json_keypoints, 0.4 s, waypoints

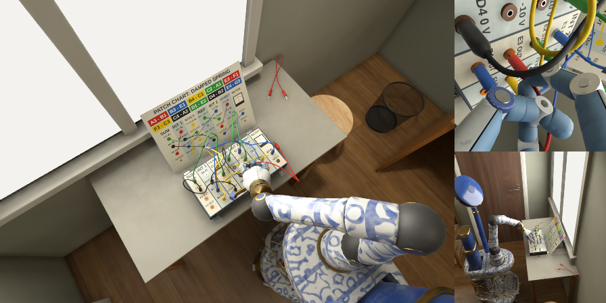R 463 102 95, 60 -36 -71, 62 -35 70, 12, tips 0 28 102, 6 1 142, -8 1 143. Base. Camera 267 357 995, 30 -22 -93, -58 -82 1
{"arm": {"points": [390.8, 146.1, 180.4, 452.9, 107.9, 83.7, 472.5, 96.7, 106.0], "thumb": [0.0, 27.9, 102.2], "index": [6.0, 0.6, 142.4], "middle": [-7.7, 0.5, 142.6]}, "base": [0.0, 0.0, 0.000]}

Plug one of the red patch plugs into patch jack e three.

{"arm": {"points": [389.7, 147.3, 179.0, 448.1, 111.3, 78.3, 474.7, 96.1, 108.2], "thumb": [0.0, 28.5, 101.8], "index": [-14.7, -7.0, 126.9], "middle": [13.4, -6.5, 127.6]}, "base": [-0.1, 0.1, 0.000]}
